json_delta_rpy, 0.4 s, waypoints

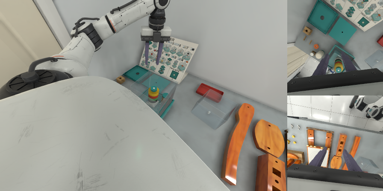R 469 -298 258, 20 6 -98, -28 96 0, 67. L 452 455 259, -4 3 -100, 86 -52 -5, 50. Base. Head 54 49. Camera 115 63 567, 38 53 -75, 81 -58 0

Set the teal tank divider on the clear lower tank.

{"right": {"position": {"x": 0.3, "y": 0.1, "z": 0.9}}, "left": {"position": {"x": 19.4, "y": 47.3, "z": 0.2}, "rotation": {"roll": 2.4, "pitch": -2.1, "yaw": 33.5}}}
